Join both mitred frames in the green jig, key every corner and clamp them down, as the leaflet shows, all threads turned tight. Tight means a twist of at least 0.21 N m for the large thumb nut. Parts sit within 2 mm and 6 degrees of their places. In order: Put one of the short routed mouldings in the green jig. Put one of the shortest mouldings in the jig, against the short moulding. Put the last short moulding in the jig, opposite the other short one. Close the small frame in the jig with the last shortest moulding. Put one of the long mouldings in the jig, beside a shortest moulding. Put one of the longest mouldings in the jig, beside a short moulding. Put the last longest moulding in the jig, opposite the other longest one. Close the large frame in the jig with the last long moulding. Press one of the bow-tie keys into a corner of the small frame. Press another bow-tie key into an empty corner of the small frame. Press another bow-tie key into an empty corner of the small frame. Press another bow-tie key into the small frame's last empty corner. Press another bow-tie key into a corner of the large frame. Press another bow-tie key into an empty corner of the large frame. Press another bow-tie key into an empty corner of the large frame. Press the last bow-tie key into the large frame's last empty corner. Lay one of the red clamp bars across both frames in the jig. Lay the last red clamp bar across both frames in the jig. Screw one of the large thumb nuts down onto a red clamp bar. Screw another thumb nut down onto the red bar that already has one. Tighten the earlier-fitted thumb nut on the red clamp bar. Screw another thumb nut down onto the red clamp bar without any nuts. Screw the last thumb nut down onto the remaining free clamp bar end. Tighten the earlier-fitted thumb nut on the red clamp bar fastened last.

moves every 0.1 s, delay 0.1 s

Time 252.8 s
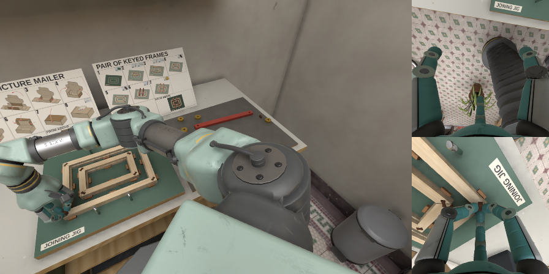C545 R392638311503600499430502429005t500487646i509506646m493504646e456577338 L396582250500600500542500591142t500582647i571459647m429459647e387524180 E435544

Rt500495500i503502500m496502500
Rt500491500i507503500m491506500
Rt500491500
Rt500494500m493504501
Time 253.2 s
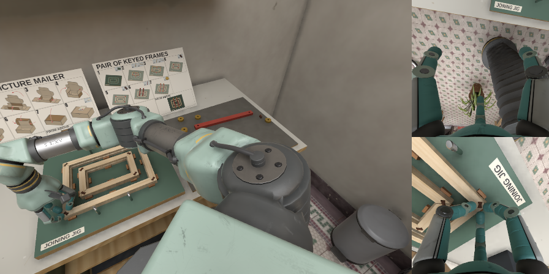C545 R392638311503600499430502429020t500479646i514509646m486508646e456577338 L396582250500600500542500591142t500582647i571459647m429459647e387524180 E435544

R501498500t500499501
Rt500502501
Ri501500500
R501497499t500502500
R503492499
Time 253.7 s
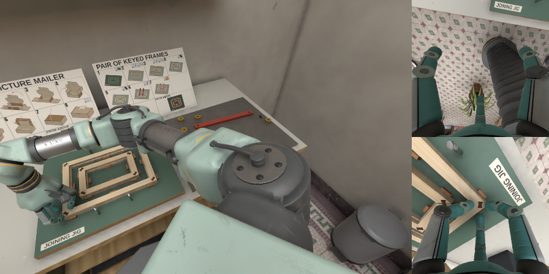C545 R392638311503600499430502429024t500479647i516510646m483510647e456576338 L396582250500600500542500591142t500582647i571459647m429459647e387524180 E435544

R506487498501500501500
R514486497501500502500t500501499
R520490495501500503500
R519497495t500501500
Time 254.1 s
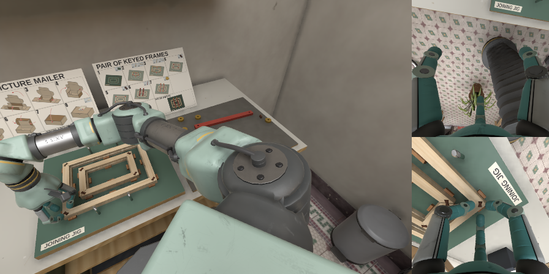C545 R396634311501600500430501429023t500480646i517510646m483510647e459575341 L396582250500600500542500591142t500582647i571459647m429459647e387524180 E435544

R513502496
R506506498
R502508499
R501508499
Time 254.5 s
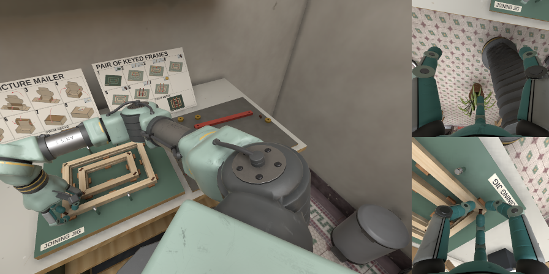C545 R398636310500600500429500429023t500481647i517510646m483510647e461577342 L396582250500600500542500591142t500582647i571459647m429459647e387524180 E435544

R501506499
hold
hold
hold
hold
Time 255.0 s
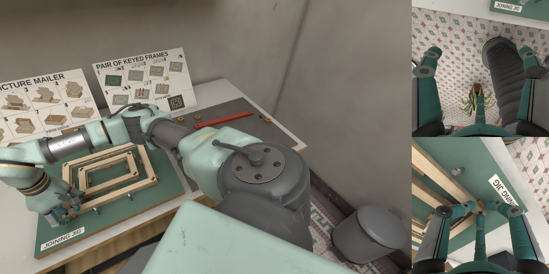C545 R398637310500600500430500429023t500481647i517510646m483510646e461578342 L396582250500600500542500591142t500582647i571459647m429459647e387524180 E435544

R501488500
R501476500
R501467500
R501468499
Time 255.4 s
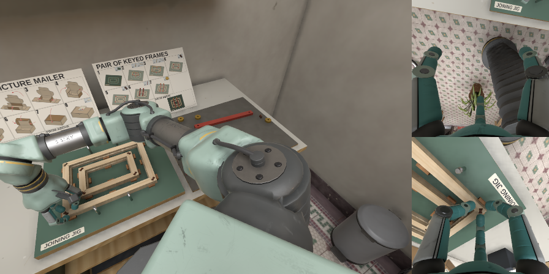C545 R398632310500600500430500429023t500481647i517510646m483510647e461574343 L396582250500600500542500591142t500582647i571459647m429459647e387524180 E435544

R502478499
R501488499
hold
hold
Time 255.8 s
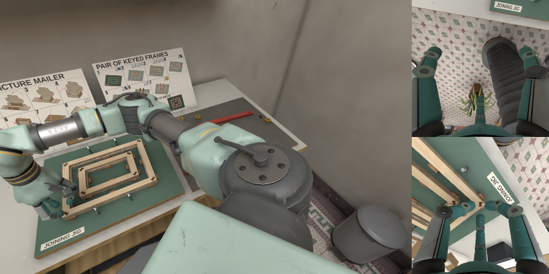C545 R398627310500600500430500429023t500481647i517510646m483510647e460571343 L396582250500600500542500591142t500582647i571459647m429459647e387524180 E435544

hold
B503498500
B512491500
B523482500
B533475500
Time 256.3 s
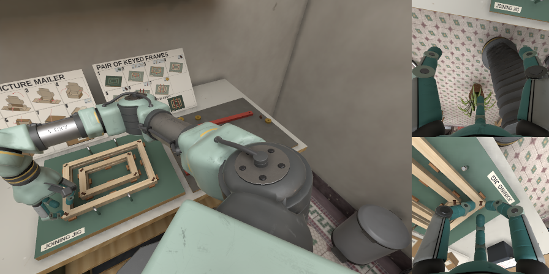C544 R398626311500600501430501429023t500481647i517510646m483510647e458571348 L396581251500600501542499591142t500582647i571459647m429459647e384524185 E435544

B538471500
B539470499
B534473499
B525481500
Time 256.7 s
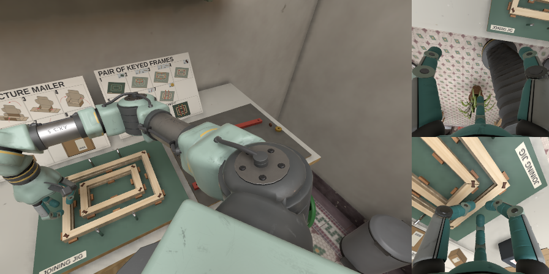C545 R398627310501600500429500429023t500481647i517510646m483510647e460571344 L396582250501600499542500591142t500582647i571459647m429459647e387524181 E435544

R505494493501500501500 B512491501
hold
hold
hold
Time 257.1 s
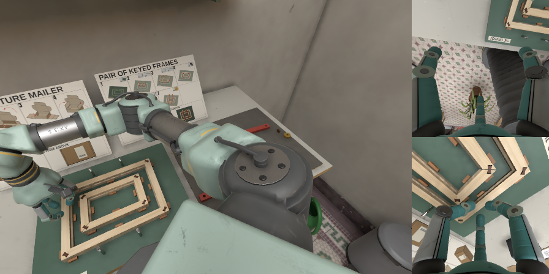C545 R399626308500600500430500429023t500481647i517510646m483510647e461571342 L397582249500600500542500591142t500582647i571459647m429459647e387524178 E435544

hold
hold
hold
R502499500
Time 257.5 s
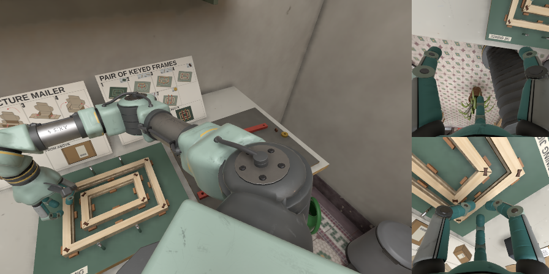C545 R398627310500600500430500429023t500481647i517510646m483510647e460571343 L396582250500600500542500591142t500582647i571459647m429459647e387524181 E435544

hold
hold
hold
hold
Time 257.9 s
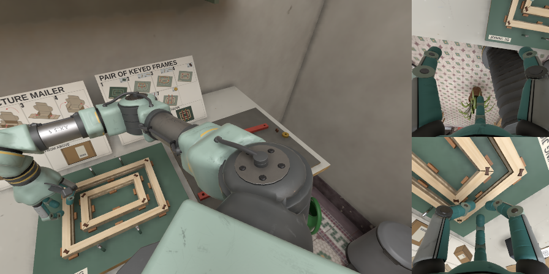C545 R399626310500600501430500429023t500481647i517510646m483510647e460571344 L396582250500600500542500591142t500582647i571459647m429459647e387524180 E435544

hold
R513499507500496500500
R526499513500492500500
R542498521500488500500
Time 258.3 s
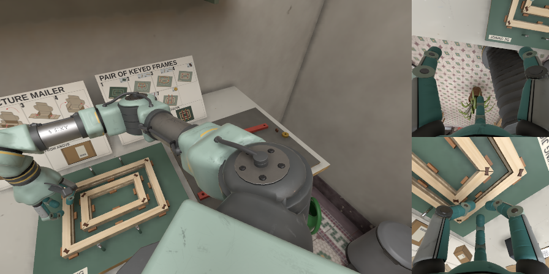C545 R401627311500600501431500428023t500481647i517510646m483510647e464571346 L396582250500600500542500591142t500582647i571459647m429459647e387524180 E435544

R551498526500486500500
R557499530500484500500
R559499532500482500500
R559499532500482499500
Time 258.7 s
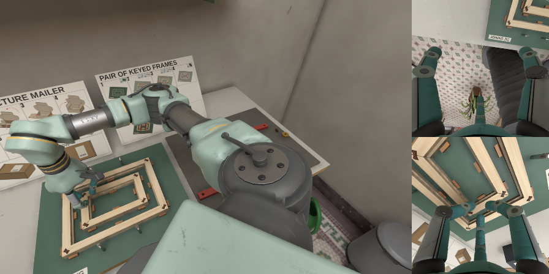C545 R417627320499600501444500417023t500481647i517510646m483510647e480570357 L396582250500600500542500591142t500582647i571459647m429459647e387524180 E435544

R560499531500482499500
R560499531500482499500
R561499531500481499500
R561498532500481500500
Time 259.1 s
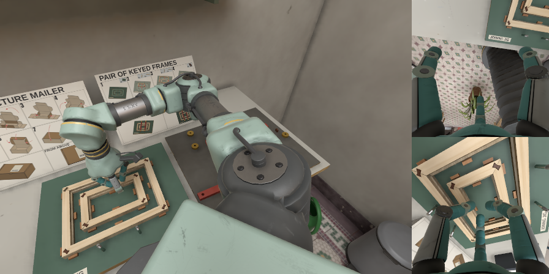C545 R437627331500600501463500407023t500481647i517510646m483510647e502566365 L396582250500600500542500591142t500582647i571459647m429459647e386524180 E435544

R561498532500482500500
R560498532500482500500
R560499531500482499500
R560499531500482499500
